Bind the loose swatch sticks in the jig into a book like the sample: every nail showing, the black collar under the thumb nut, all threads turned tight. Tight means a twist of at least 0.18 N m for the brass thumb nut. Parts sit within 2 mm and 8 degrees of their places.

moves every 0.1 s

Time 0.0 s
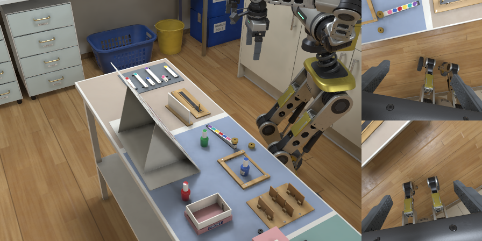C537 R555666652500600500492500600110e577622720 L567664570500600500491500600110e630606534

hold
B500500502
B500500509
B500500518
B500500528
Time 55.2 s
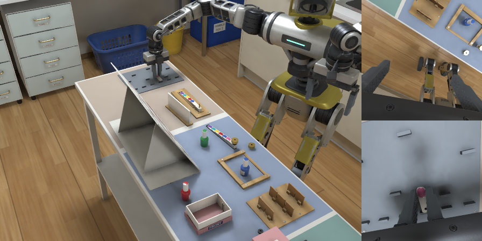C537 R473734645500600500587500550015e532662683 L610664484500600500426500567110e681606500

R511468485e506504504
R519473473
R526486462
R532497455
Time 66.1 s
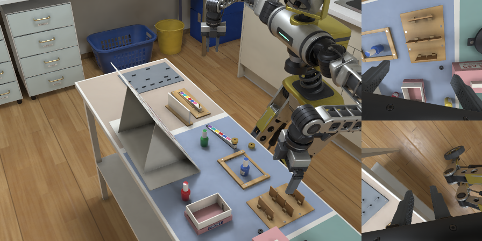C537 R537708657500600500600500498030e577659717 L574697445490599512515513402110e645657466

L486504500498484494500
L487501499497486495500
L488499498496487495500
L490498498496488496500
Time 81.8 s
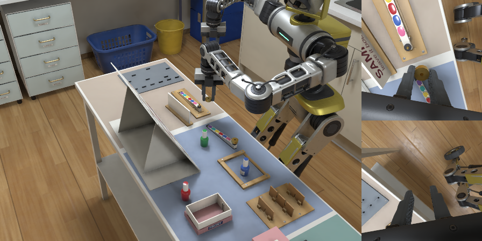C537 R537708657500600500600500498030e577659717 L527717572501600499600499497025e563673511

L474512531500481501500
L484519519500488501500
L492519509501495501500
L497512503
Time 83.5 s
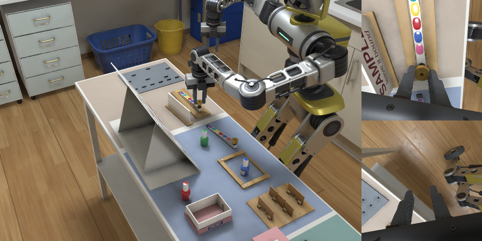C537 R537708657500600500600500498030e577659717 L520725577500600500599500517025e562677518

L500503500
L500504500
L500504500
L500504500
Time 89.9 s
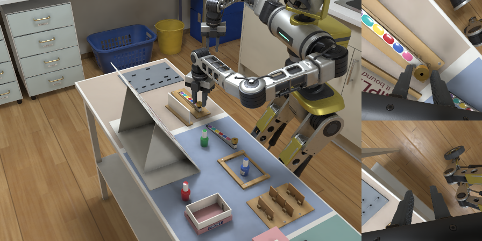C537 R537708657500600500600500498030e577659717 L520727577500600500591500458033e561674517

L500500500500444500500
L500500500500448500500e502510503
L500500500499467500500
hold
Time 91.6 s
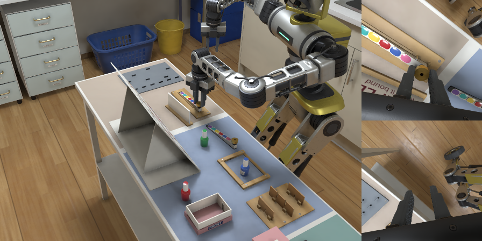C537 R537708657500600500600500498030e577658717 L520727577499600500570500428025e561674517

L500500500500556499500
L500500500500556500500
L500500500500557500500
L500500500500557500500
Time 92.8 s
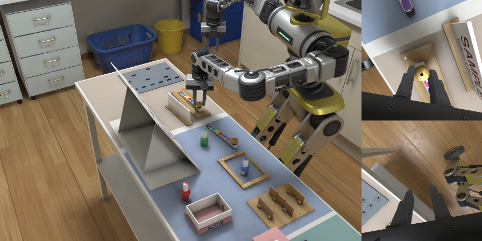C537 R537708657500600500600500498030e577658717 L520728577500600500402500519025e560667517

L500500500500556500500
L500500500500557500500
L500500500500557500500
L500500500500556500500
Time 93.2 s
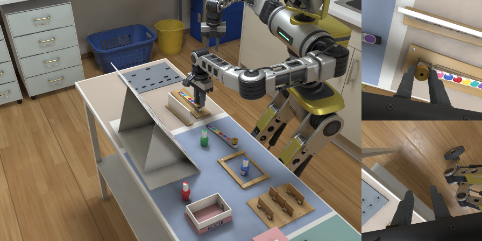C537 R537708657500600500600500498030e577658717 L520728577500600500450500586025e560666517

L500500500500556500500
L500500500500556500500
L500500500500557500500
L500500500500553500500
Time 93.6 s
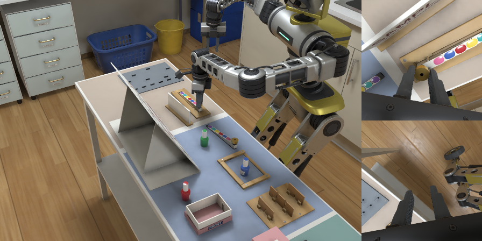C537 R537708657500600500600500498030e577658717 L520728577500600500531500595025e560665517

L500500500500533500500
hold
L500500500500502500500
hold
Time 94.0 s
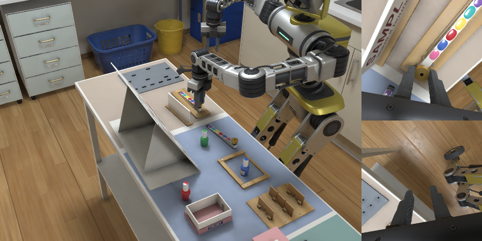C537 R537708657500600500600500498030e577658717 L520728577500600500557500582025e560664517

hold
L500500500500500500510
L500500500500500500508
hold
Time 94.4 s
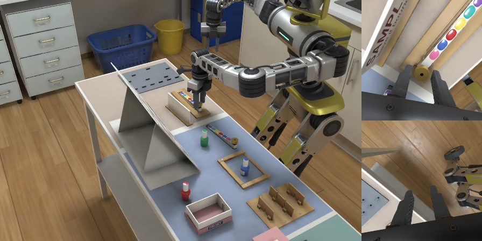C537 R537708657500600500600500498030e577658717 L520728577500600500558500582033e560664517

hold
L500500500500496500500
L500500500500476500500
L500500500500455500500
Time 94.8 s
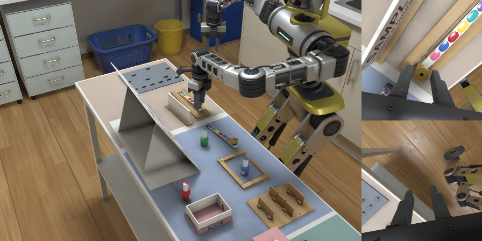C537 R537708657500600500600500498030e577658717 L520728577500600500545500589033e560664517

L500500500500446500500
L500500500500444500500
L500500500500444500500
L500500500500444500500
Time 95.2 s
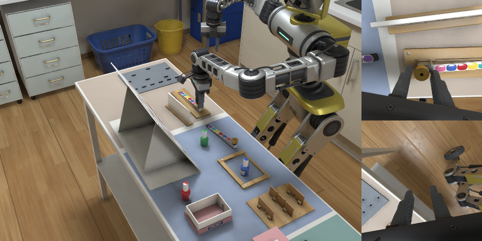C537 R537708657500600500600500498030e577658717 L520728577500600500465500594033e560665517

L500500500500443500500
L500500500500443500500
L500500500500444500500
L500500500500444500500
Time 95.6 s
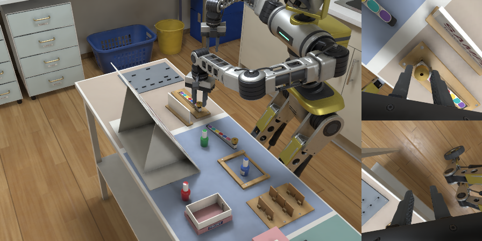C537 R537708657500600500600500498030e577658717 L520728577500600500406500535033e560666517

L500500500500444500500e501507500
L500500500500444500500
L500500500500444500500
L500500500500443500500
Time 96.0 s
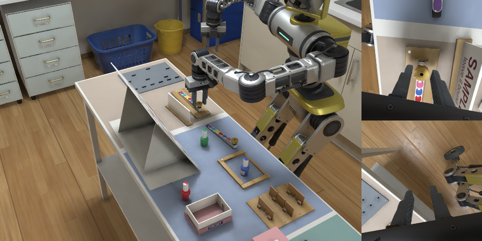C537 R537708657500600500600500498030e577658717 L520728577500600500411500454033e560669517

L500500500500443500500
L500500500500444500500
L500500500500444500500
L500500500500444500500
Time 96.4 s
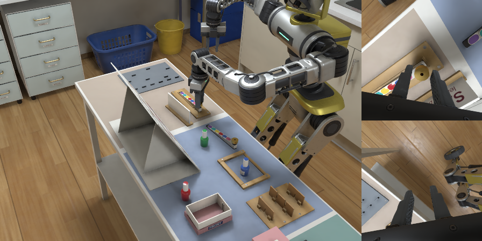C537 R537708657500600500600500498030e577658717 L520728577500600500476500403033e561671517

L500500500500444500500
L500500500499444500500
L500500500499444500500
L500500500500443500500
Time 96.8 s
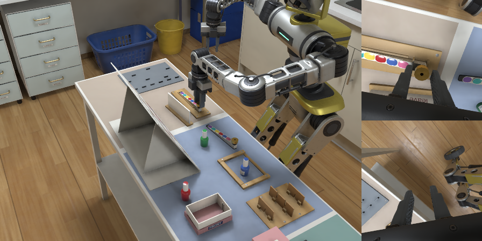C537 R537708657500600500600500498030e577658717 L520728577500600500557500418033e561673517

L500500500500443500500
L500500500500444500500
L500500500500444500500
L500500500500448500500
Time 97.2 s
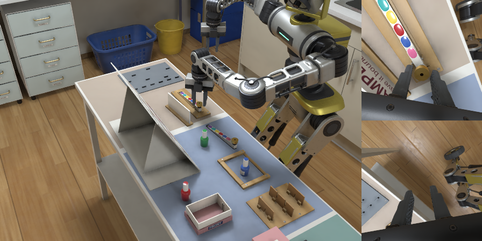C537 R537708657500600500600500498030e577658717 L520728577500600500599500488033e561675518

L500500500500467500500
L500500500500488500500
hold
hold
L500500500500501500493
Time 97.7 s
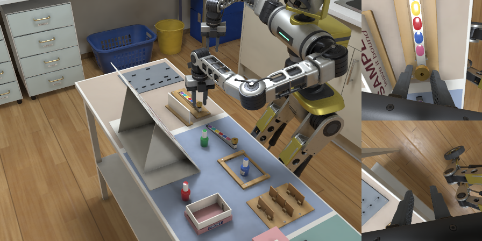C537 R537708657500600500600500498030e577658717 L520728577500600500598500518033e562676518

hold
L500500500500500500493
hold
hold
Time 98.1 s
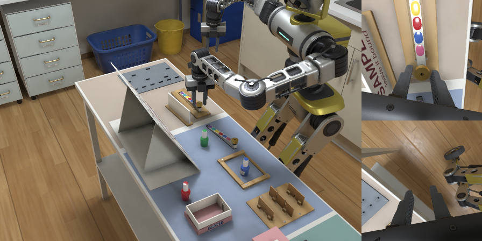C537 R537708657500600500600500498030e577658717 L520728577500600500599500517027e562676518

hold
L500500500500500500493
hold
L500500500500500500493
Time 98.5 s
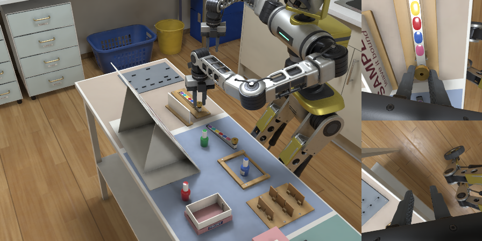C537 R537708657500600500600500498030e577658717 L520727577500600500599500517025e562676518

hold
L500500500500513500500
L500500500500535500500
L500500500500550500500
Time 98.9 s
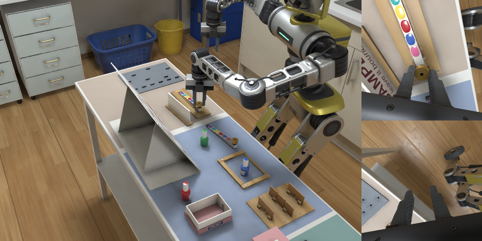C537 R537708657500600500600500498030e577658717 L520727577500600500599500483025e562675518

L500500500500555500500
L500500500500556500500
L500500500500557500500
L500500500500557500500
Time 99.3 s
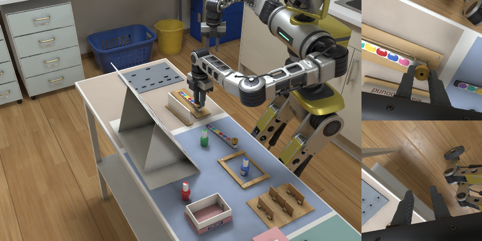C537 R537708657500600500600500498030e577658717 L520727577500600500553500415025e561673517

L500500500500556500500
L500500500500556500500
L500500500500557500500
L500500500500557500500
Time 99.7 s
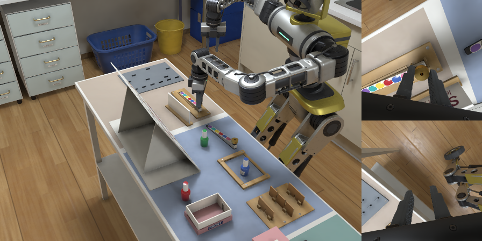C537 R537708657500600500600500498030e577658717 L520728577500600500471500404025e561670517

L500500500500556500500
L500500500500556500500
L500500500500556500500
L500500500500556500500
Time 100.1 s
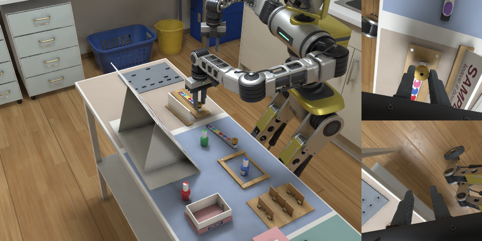C537 R537708657500600500600500498030e577658717 L520728577500600500410500457025e560668517

L500500500500557500500
L500500500500557500500
L500500500500556500500
L500500500500556500500
